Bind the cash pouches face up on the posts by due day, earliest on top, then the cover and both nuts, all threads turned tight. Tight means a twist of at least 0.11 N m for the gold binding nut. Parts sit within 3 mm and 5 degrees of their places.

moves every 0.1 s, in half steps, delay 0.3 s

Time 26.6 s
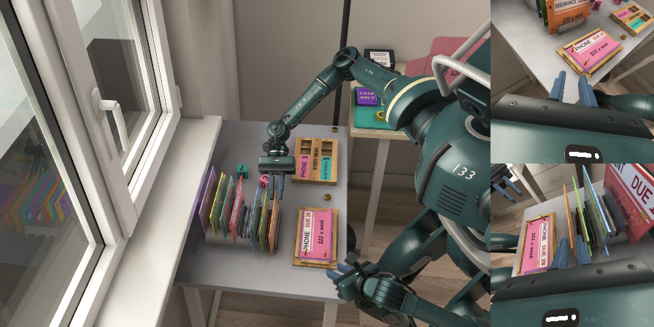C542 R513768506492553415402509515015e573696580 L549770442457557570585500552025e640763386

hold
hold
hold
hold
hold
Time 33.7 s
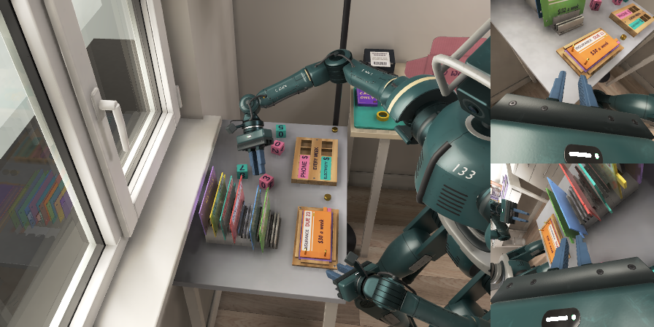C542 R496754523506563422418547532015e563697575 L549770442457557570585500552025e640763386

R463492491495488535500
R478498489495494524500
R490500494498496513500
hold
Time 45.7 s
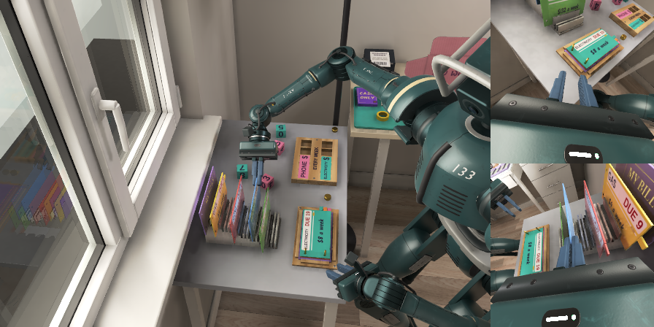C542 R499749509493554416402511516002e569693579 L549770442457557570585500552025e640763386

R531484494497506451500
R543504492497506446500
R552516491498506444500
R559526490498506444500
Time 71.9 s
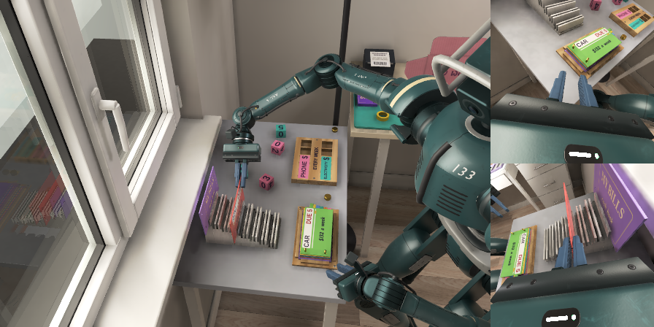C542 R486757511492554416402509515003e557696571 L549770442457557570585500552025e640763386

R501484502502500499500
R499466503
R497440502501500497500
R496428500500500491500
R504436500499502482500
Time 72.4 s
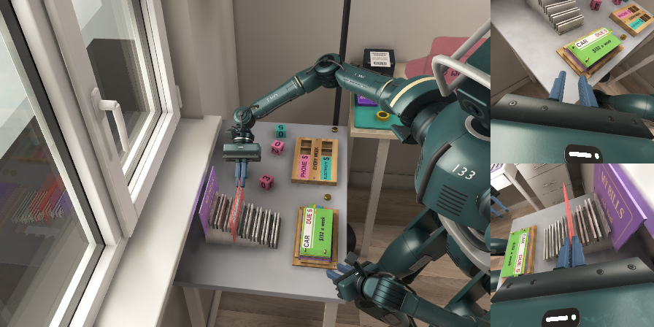C542 R486755511492555417402509515002e558695572 L549770442457557570585500552025e640763386

R517458497499504470500
R534484495497504458500
R548508491497504451500e497492499
R559522490498506448500
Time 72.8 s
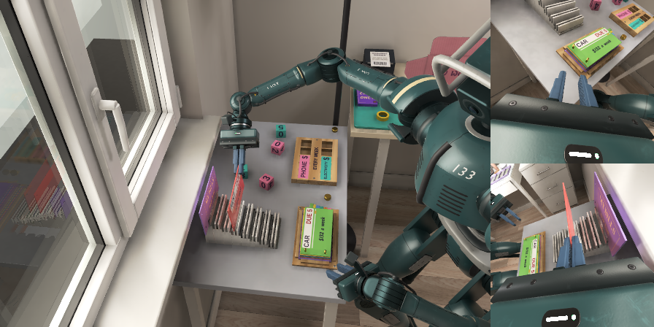C542 R487742511497556417403519517002e559691573 L549770442457557570585500552025e640763386

R567526488498506448500
R577536486498506448500
R580538487498506448500
R582540486498504448500
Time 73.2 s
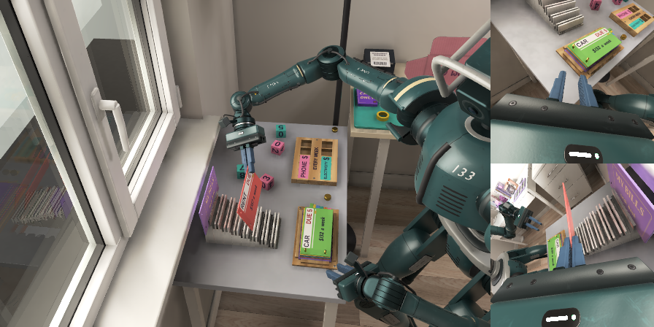C542 R498743509514553416418553520002e560691573 L549770442457557570585500552025e640764386

R583542485498504448500
R579544485498506448500
R575542487497506449500
R567538488497506451500
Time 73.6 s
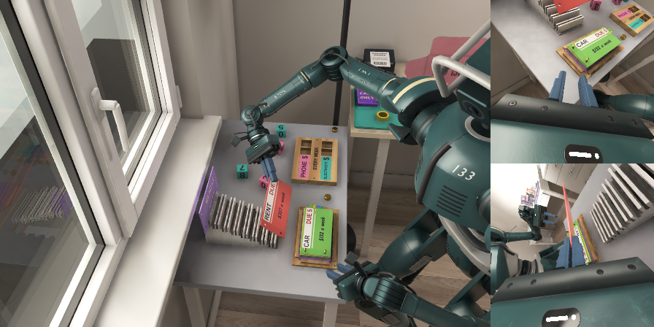C542 R516752506530543415446581522002e563693575 L549770442457557570585500552025e640764386

R556534489498504453500
R543528492498504460500
R529522495499504470500
R520514498501502481500
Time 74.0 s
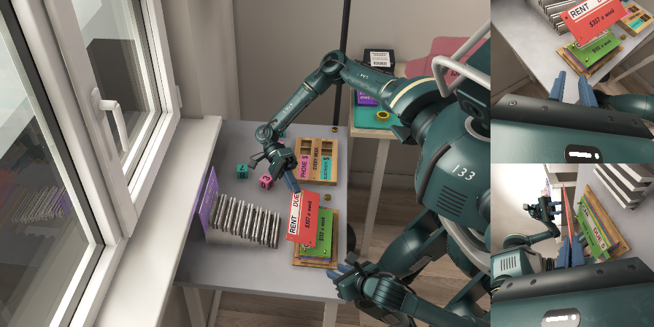C542 R532761503539528412482596523002e562698574 L549770442457557570585500552025e640764386

R511508499500500491500
R504504500500500496500
hold
hold
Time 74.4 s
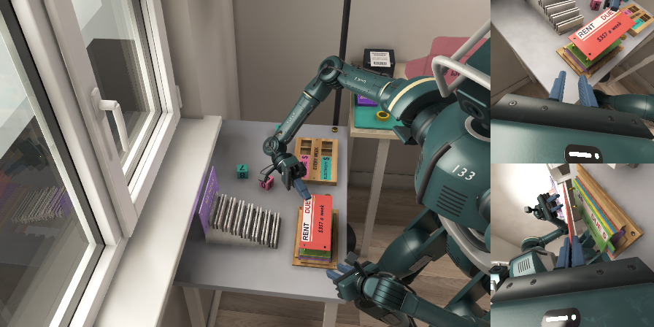C542 R538765502542519411503597522002e561700573 L549770442457557570585500552025e640764386

R499504498
R499508498
R498514501500502500500
R498516501e491502492
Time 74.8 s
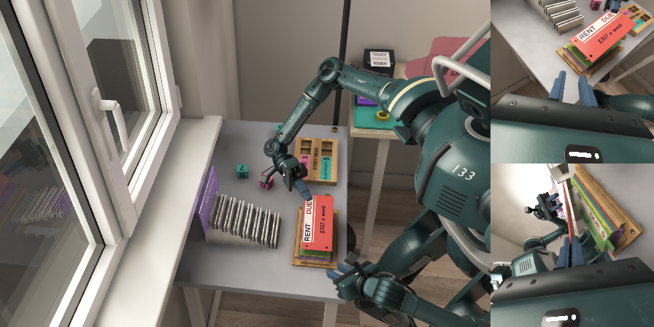C542 R538766502542519411504597522002e561700573 L549770442457557570585500552025e640764386

R499514498
R500512500
hold
hold
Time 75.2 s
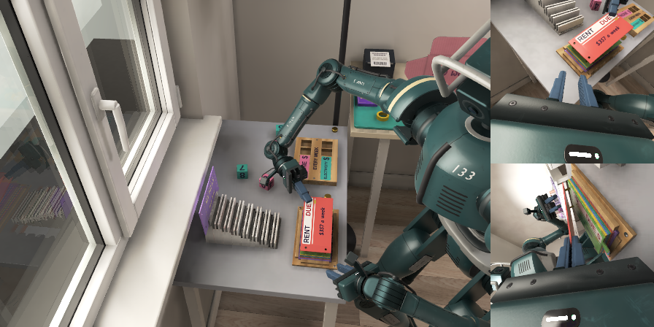C542 R538768502542518411504597522002e559701571 L549770442457557570585501552025e640763386

R500500500
hold
R500500500500500500513
hold
hold
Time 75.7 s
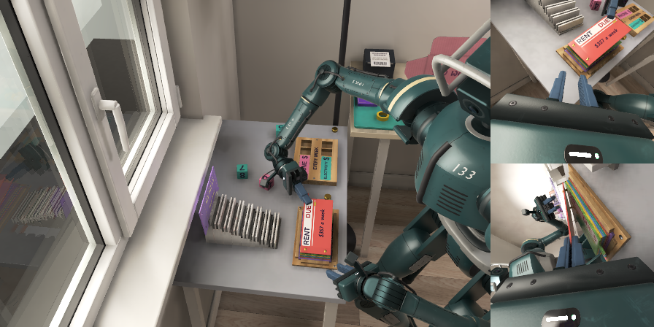C542 R538770502542519411504597522002e559702571 L549770442457557570585500552025e640763386

hold
R500500500501500502525
R499502498507500501500
R499502498514500497500
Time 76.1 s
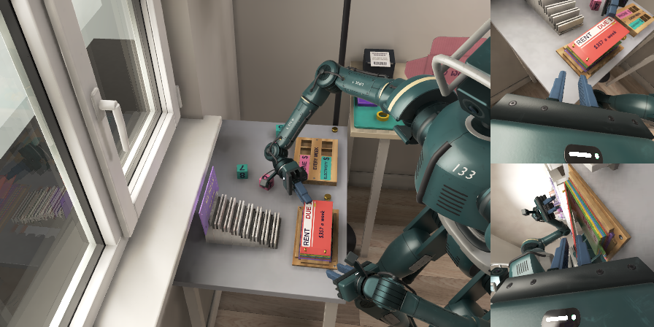C542 R538770502542518411504597522015e559702571 L549770442457557570585500552025e640763386

R499504498525500495500
R499508498534500495500
R497508499538500494500
R498508504538500494500
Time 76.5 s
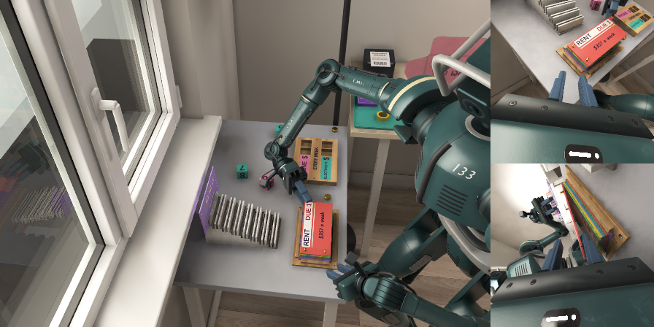C542 R538770502542525413505595530040e560699572 L549770442457557570585500552025e640763386

R500506516530500497500
R503504530521500497500
R504502544512500500500
R503500549503498505500
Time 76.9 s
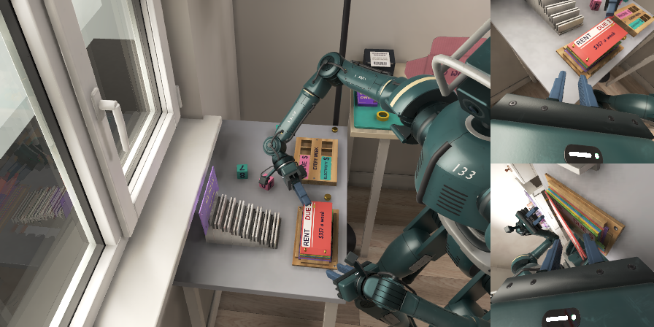C542 R538772502543546423509583555040e562695574 L549770442457557570585500552025e640763386

R493496545497494515500
R484492537494490526474
R467484528494486538500
R447474521492484546500
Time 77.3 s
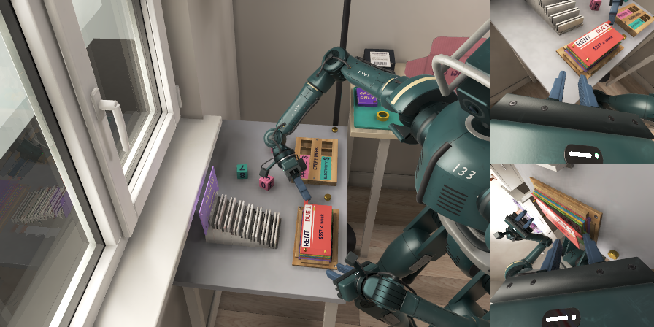C542 R538772512543553427506579561040e566693577 L549770442457557570585500552025e640763386

R429466517490482547500
R414462519491482549500
R404458517493482548500
R397452517493482548500
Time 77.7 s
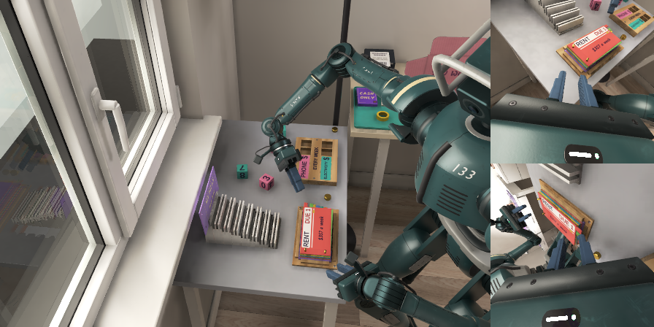C542 R529767518533560427475580555016e568692578 L549770442457557570585500552025e640763386

R391450518491484549500e462492478
R388450517491484549500e451492470
R391452514491484549500
R396454511491482549500
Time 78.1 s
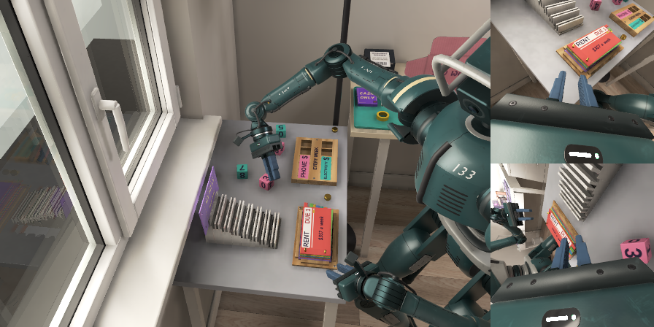C542 R507757522520565427440567544014e562691575 L549770442457557570585500552025e640763386

R405458510491482549500
R414464507492484546500
R429472504493486545500
R444482499493486541500
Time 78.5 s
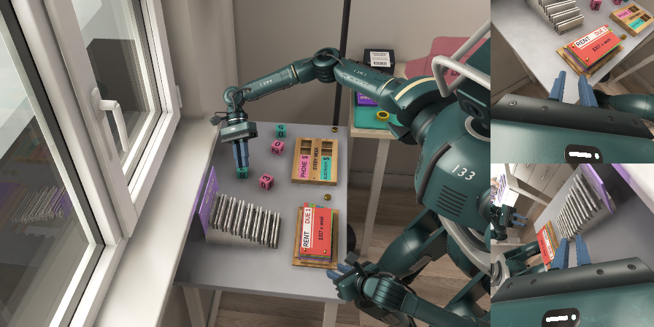C542 R483747525506564424414543529014e551691566 L549770442457557570585500552025e640763386

R465490499494490531500
R480496497496494518500
hold
hold
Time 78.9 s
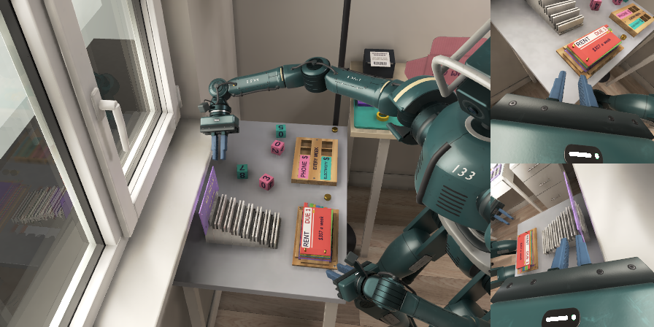C542 R469741525495560420403514517014e545693559 L549770442457557570585500552025e640763386

R500500500
hold
hold
R500506491
R498512480
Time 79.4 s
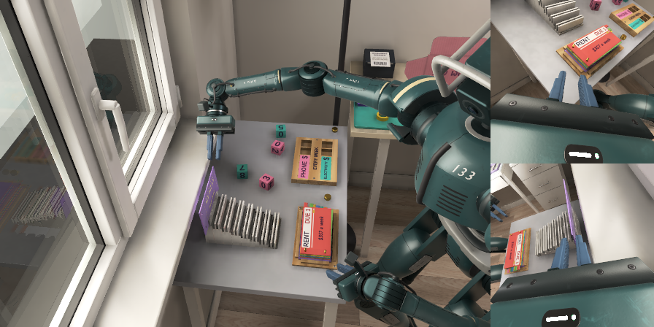C542 R467741525493558419402509515014e544694558 L549770442457557570585500552025e640763386

R496522468498500501500
R496528461
R496526465
R498516476
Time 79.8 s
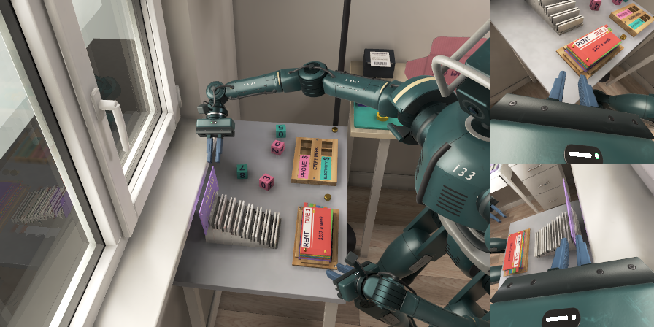C542 R467744521493558419402509515014e544695557 L549770442457557570585500552025e640763386

R500508488
hold
hold
R498500501500500500485
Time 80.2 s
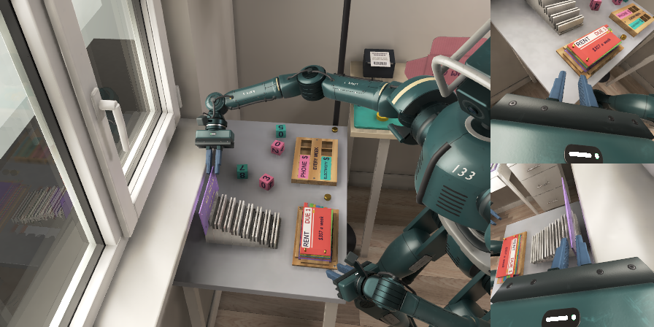C542 R466748515493558419402509515014e543697556 L549770442457557570585500552025e640763386

hold
R500500500
hold
hold
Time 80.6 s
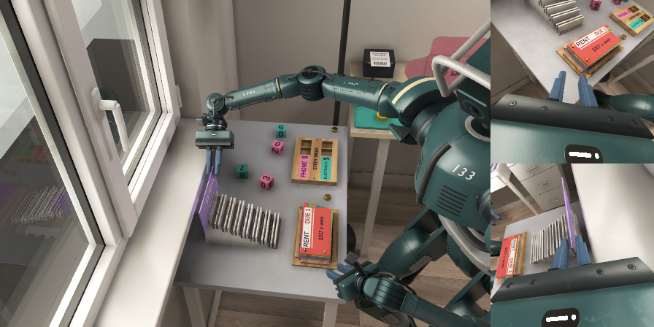C542 R466748515493558419402509515005e543697556 L549770442457557570585500552025e640763386

hold
R500484500
R498464501502500499500
R497438502501500497500
R500426500500502491500e498464504
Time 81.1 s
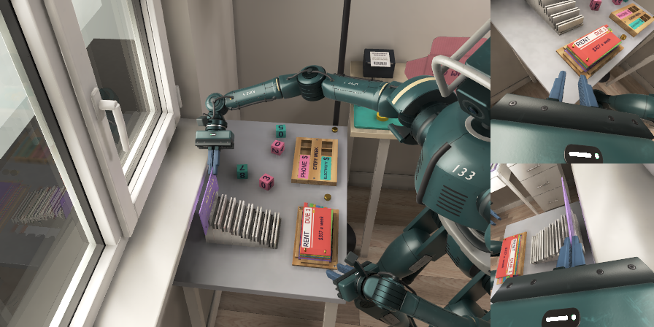C542 R466747515493558419402509516002e543696556 L549770442457557570585500552025e640763386

R512440498500502479500e497466499
R529466495497502467500
R551496492498504455500
R572520489497506449500
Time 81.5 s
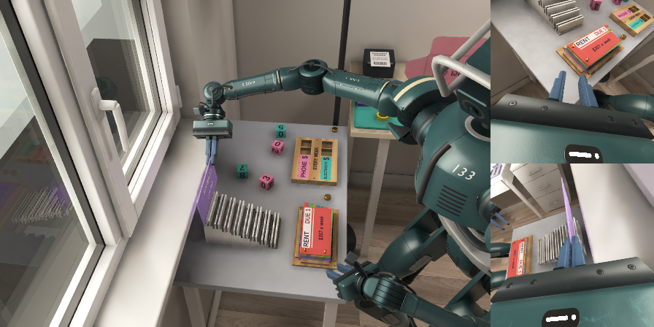C542 R466734515495559419402514517002e543689557 L549770442457557570585500552025e640763386

R589534486497506446500
R599544483497506446500
R607552481498506448500
R612554483498504448500
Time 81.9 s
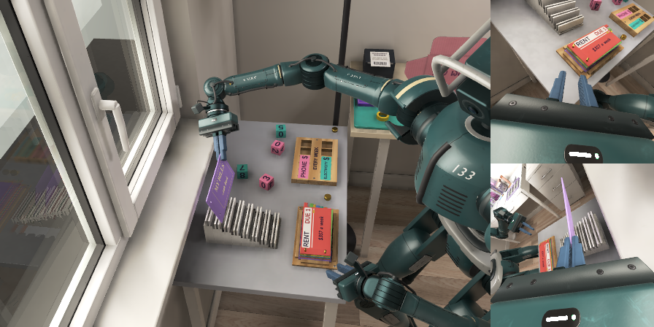C542 R479735513512556418414547520002e547689562 L549770442457557570585500552025e640763386

R614556482498504448500e535510529
R611558481497506449500e529510523
R605556482497506449500
R600554485498504448500
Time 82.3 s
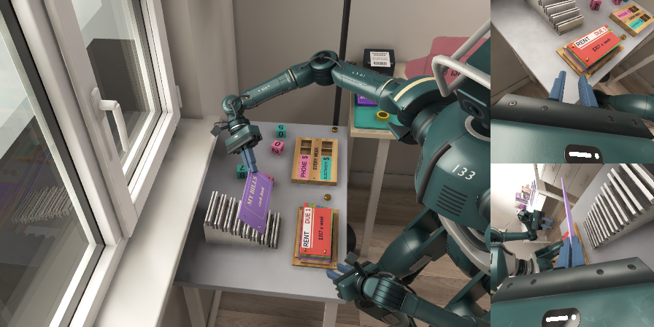C542 R503746509530547417440577522002e556692570 L549770442457557570585500552025e640763386

R586546486497504451500
R569540488498504455500
R551532492500504463500
R534522495500502472500
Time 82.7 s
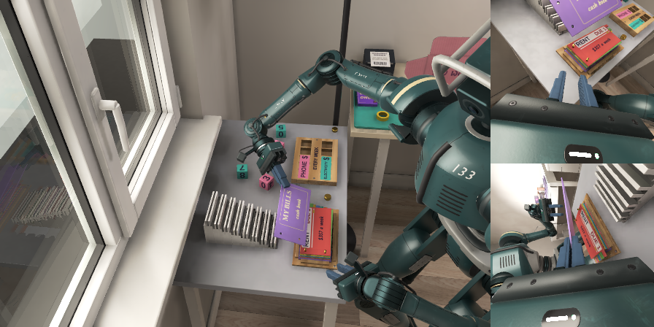C542 R526758506542531415475594523002e560696573 L549770442457557570585500552025e640763386

R520514495499500482500
R510508497500500491500
R504504500
hold
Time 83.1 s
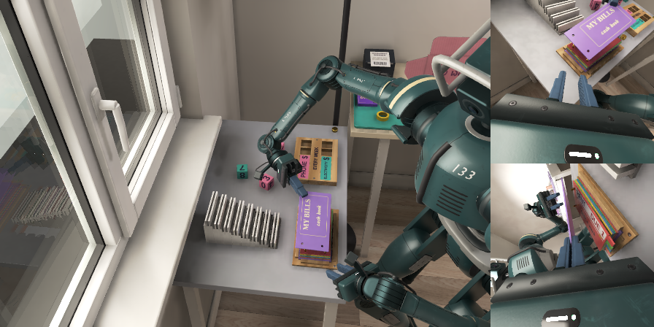C542 R536764504546519413501597523002e559700571 L549770442457557570585500552025e640763386

hold
R500504500500502500500
R502508499
R502512499498502501500
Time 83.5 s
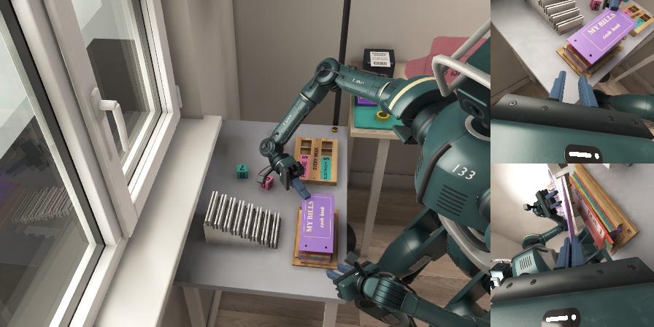C542 R537765504547518413504597523002e559700571 L549770442457557570585500552025e640763386

R500516500
R500514500500502500500
R500510500
hold
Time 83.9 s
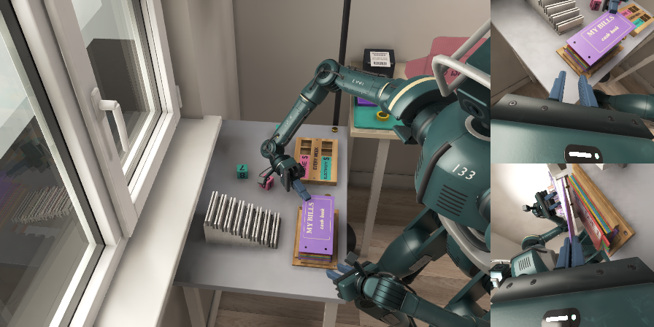C542 R537768504545518413504598522002e558701571 L549770442457557570585500552025e640763386

hold
hold
R500500500500500500514
hold
hold
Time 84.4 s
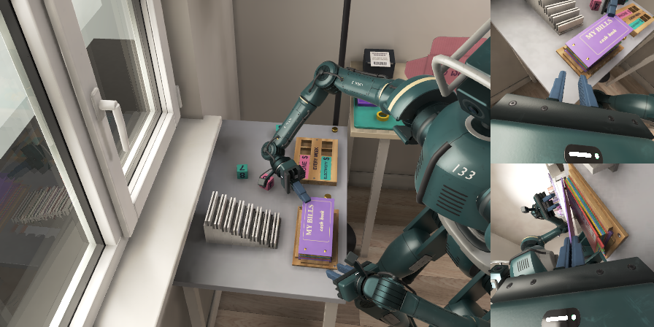C542 R537769504545518412504597522002e558702570 L549770442457557570585500552025e640763386

hold
R500500500504500500524
R499502498509500500500
R499504498517500497500
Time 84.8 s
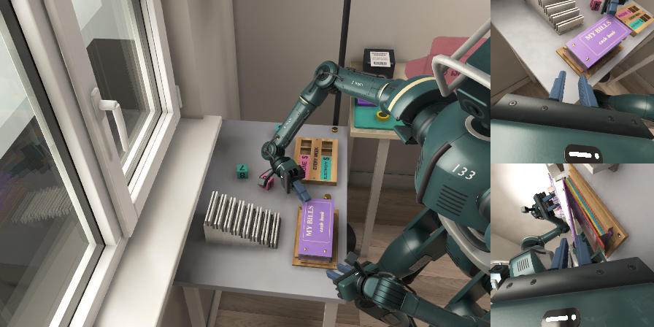C542 R537769504545518412504597522016e558702570 L549770442457557570585500552025e640763386

R498506497529500495500
R499506498536500494500e501472506
R498508501540500493500
R498506508536500495500
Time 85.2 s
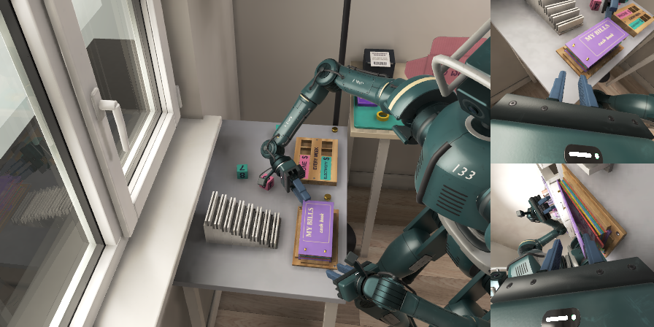C542 R537770503545529416506593536040e559699571 L549770442457557570585500552025e640763386

R500504521528500496500
R502504536515500498500
R504502548506498503500
R507502549503492514500
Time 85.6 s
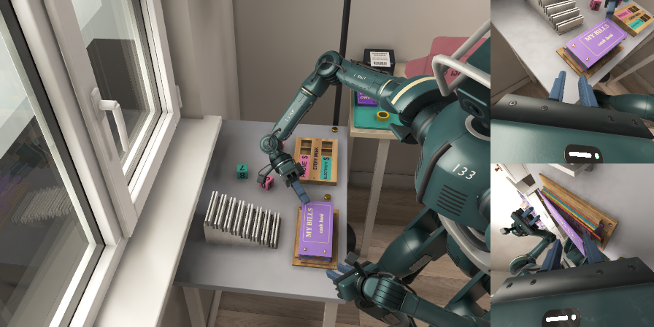C542 R537771505547548426509581558040e560694573 L549770442457557570585500552025e640763386

R508502542503482530500
R513502534503468549504
R518502524504456564500
R525502516507446569500
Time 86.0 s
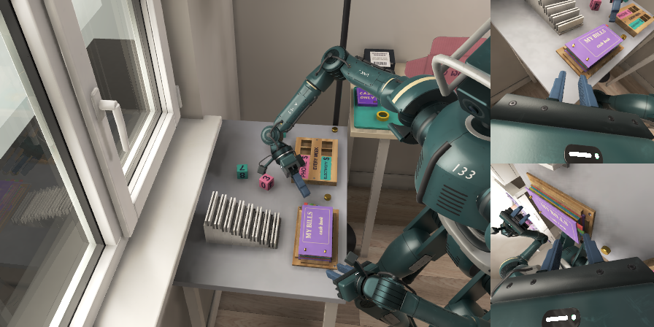C542 R538772515545557431496578562040e566692577 L549770442457557570585500552025e640763386

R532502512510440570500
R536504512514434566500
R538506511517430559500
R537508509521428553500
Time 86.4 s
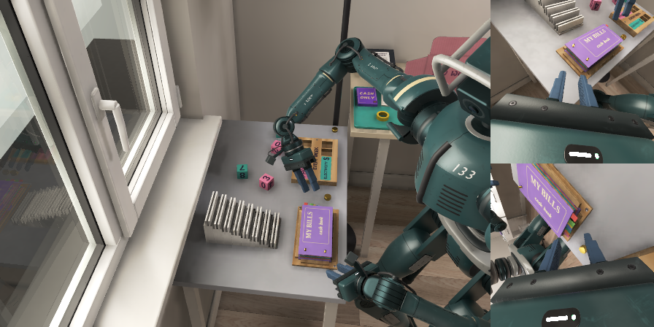C542 R544772519534580450437558551044e578689583 L549770442457557570585500552025e640763386

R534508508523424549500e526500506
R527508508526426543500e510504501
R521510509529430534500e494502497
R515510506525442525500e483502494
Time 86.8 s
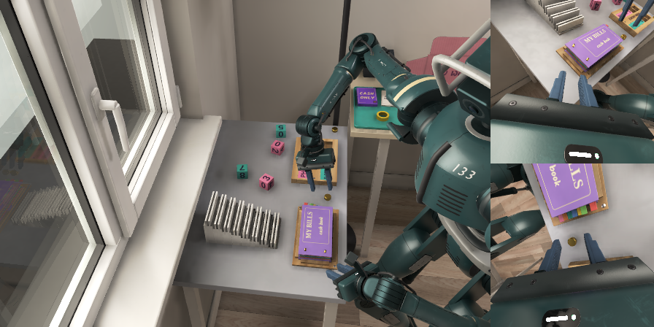C542 R552774521516596478402518509044e587688586 L549770442457557570585500552025e640763386

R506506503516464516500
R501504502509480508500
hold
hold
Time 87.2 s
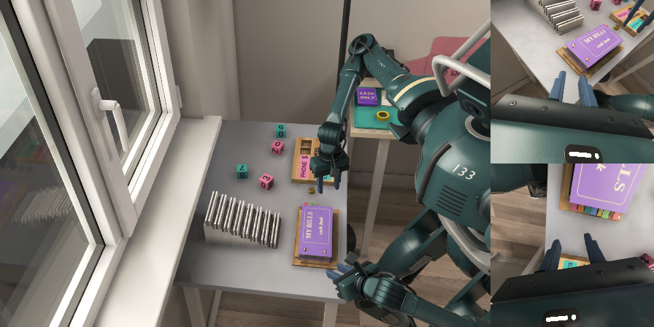C542 R555775522500600498405500468044e585689585 L549770442457557570585500552025e640763386

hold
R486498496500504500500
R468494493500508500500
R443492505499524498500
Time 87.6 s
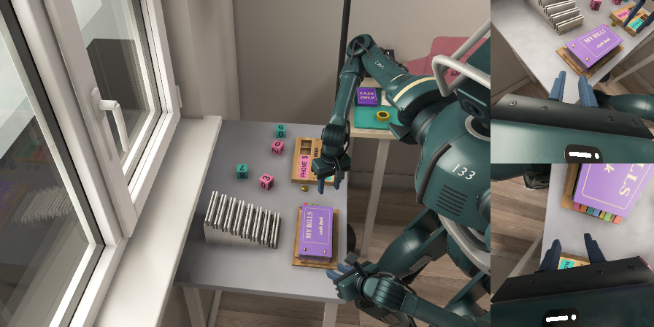C542 R556776523500600500406500465044e584689585 L549770442457557570585500552025e640763386

R425494522499542498500
R436500541500550500500
R459506553500548500500
R482508545500534500500
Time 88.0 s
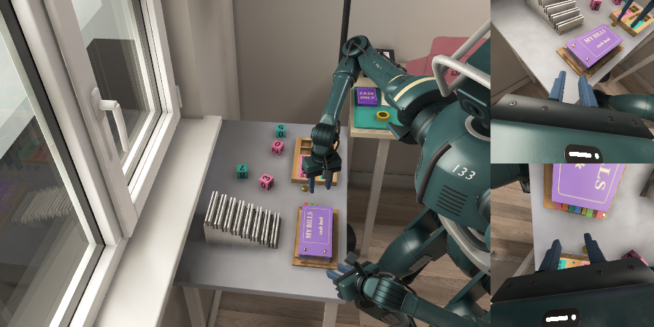C542 R544774524500600500401500483044e579689583 L549770442457557570585500552025e640763386

R496508530500518500500
hold
hold
hold
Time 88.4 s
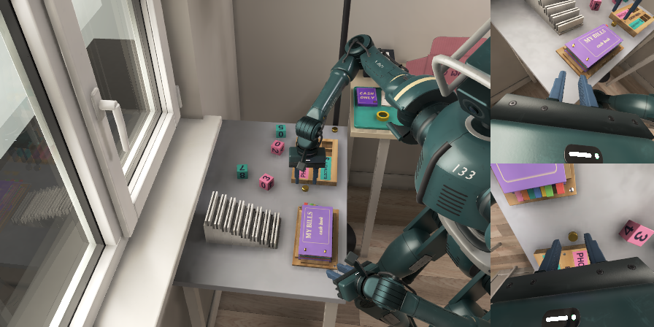C542 R539776533501600500400501509044e583689584 L549770442457557570585500552025e640763386

R500500500
R500502500
R501512502
R502524503
R499536503
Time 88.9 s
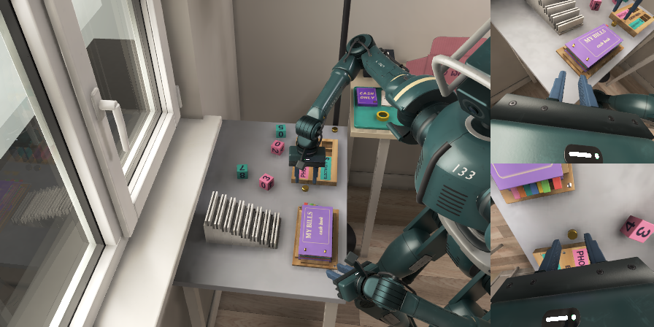C542 R539776534501600500400501510044e583689585 L549770442457557570585500552025e640763386

R499542503
R501532502
R501518502
R500508500
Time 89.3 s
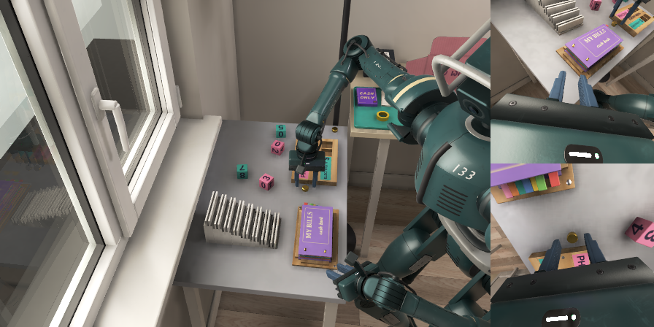C542 R539783534501600500400501509044e580690583 L549770442457557570585500552025e640763386

hold
hold
R500500500501500502466
hold
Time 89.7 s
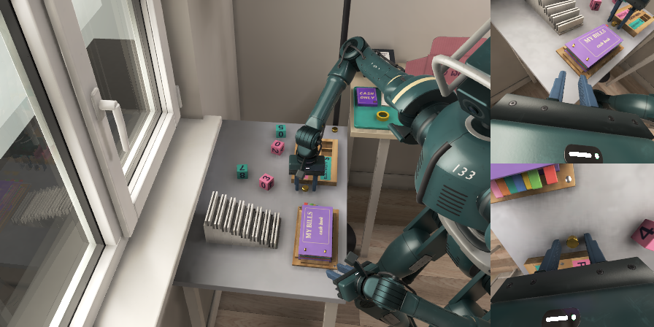C542 R539786534501600500400501509044e579690583 L549770442457557570585500552025e640763386

hold
hold
hold
hold
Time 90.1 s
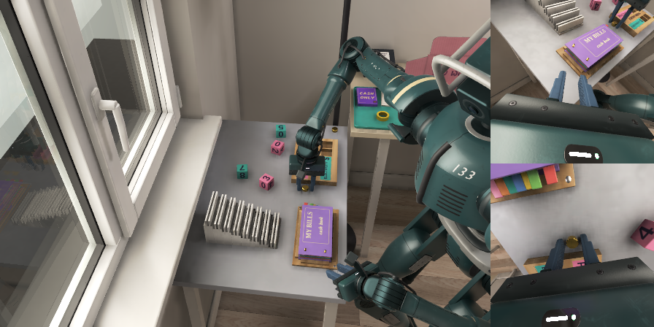C542 R539786534500600500400500509022e579690583 L549770442457557570585500552025e640763386

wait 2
R495486496
R491472489
R483456470500496500500
R476446449500488500500
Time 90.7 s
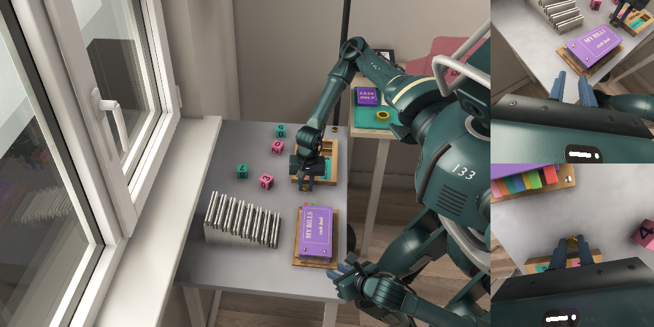C542 R539785534500600500400500510021e579690583 L549770442457557570585500552025e640763386

R478450432500466500500
R483462422500442500500e436496472
R489472419500420500500e429494464
R491480420500406500500e429492460
